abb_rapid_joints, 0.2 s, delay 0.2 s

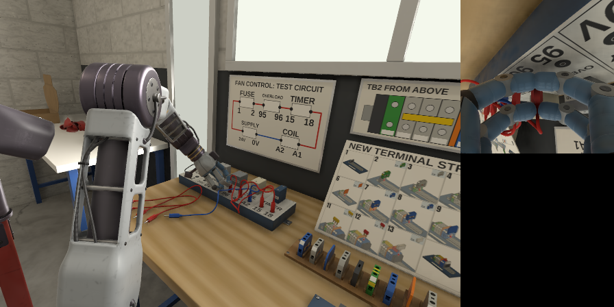R joints -39 17 103 -48 67 21, 823 191 862, 46 -51 -73, 76 65 1, 0, tips 18 -7 129, 18 4 129, -18 8 131, -18 -9 131. Torso joints 128. Base. Camera 247 -312 1246, 72 62 -32, 66 -75 5
MoveAbsJ [-38.8,17.4,102.9,-48.1,66.6,21.1], vmax, fine, tool0;
g_MoveTo 0.0;
Set_thumb [18.2,-7.2,129.4];
Set_index [18.4,3.5,129.2];
Set_middle [-18.4,8.2,130.9];
Set_ring [-18.4,-9.0,130.7];
Set_torso [128.1];
Set_base [0.0,0.0,0.0];

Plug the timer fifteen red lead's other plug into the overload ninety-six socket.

MoveAbsJ [-39.7,16.4,102.5,-46.6,67.5,19.9], vmax, fine, tool0;
g_MoveTo 44.5;
Set_thumb [18.2,-30.8,130.9];
Set_index [18.4,30.1,130.4];
Set_middle [-18.4,26.5,130.8];
Set_ring [-18.4,-26.6,130.4];
Set_base [0.0,-0.1,0.0];
